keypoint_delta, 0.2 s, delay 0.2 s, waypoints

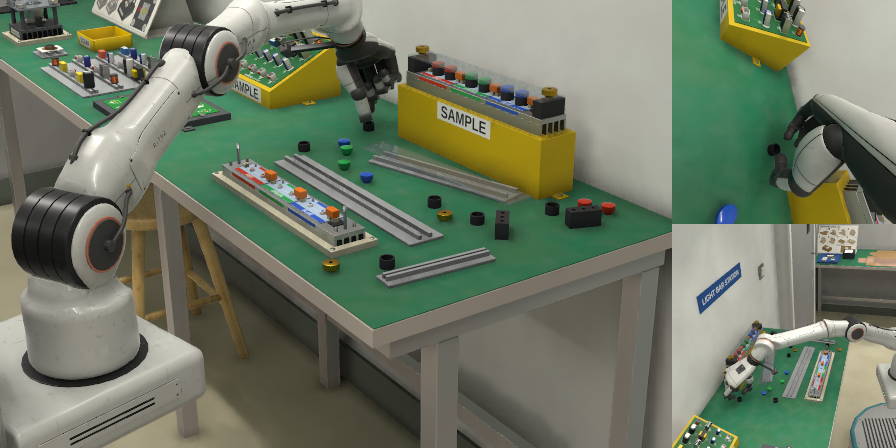R 53 662 2076, 28 96 -1, 14 -3 99, 17, tips 24 40 155, 24 93 157, 9 62 105, -14 57 94, -31 55 85. Base. Camera 688, -1 39 92, 100 3 0

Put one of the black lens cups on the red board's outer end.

R501504499500500506499500497t499500500i500500500m500500500r500500499l500500500 B501500500
